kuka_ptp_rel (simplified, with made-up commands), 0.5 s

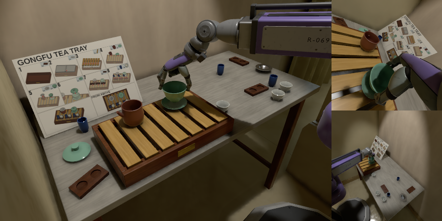R joints -17 84 19 16 -50 -27, 604 228 151, 0 0 -100, 79 61 0, 83, tips 16 -1 122, 23 99 121, 6 96 123, -8 28 65, -17 31 57. Torso joints 683. Base. Camera 55 735 575, 62 -53 -58, -66 -75 -3

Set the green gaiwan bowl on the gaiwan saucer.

PTP_REL {A1 0.75, A2 -1.17, A3 2.6, A4 2.45, A5 0.79, A6 -1.57}
GRIP(68.1)
SET_thumb({thumb_x -1.3, thumb_y 0.3, thumb_z -0.6})
